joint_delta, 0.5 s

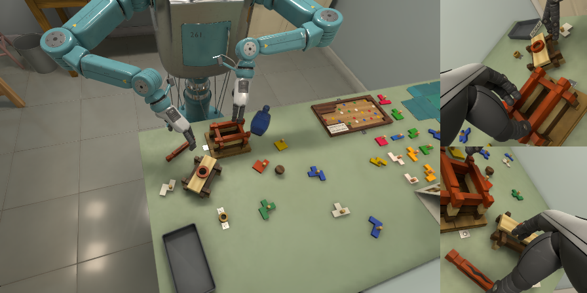R joints 73 56 -75 115 56 -55 30, 509 -181 113, 2 2 -100, 84 55 3, 96, tips 15 -10 123, 24 102 126, 7 103 126. L joints 99 26 -100 119 47 -76 87, 472 30 149, 2 -1 -100, -97 25 -2, 37, tips 15 -21 124, 24 -73 125, 6 -73 125. Torso joints 274. Base. Camera 942 -229 761, -48 23 -85, 28 95 10

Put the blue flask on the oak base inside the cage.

R570399515315682485246500t500500500i500502499m500500500 L542663503534611698186500t500500500i500501500m500500500 B500500500
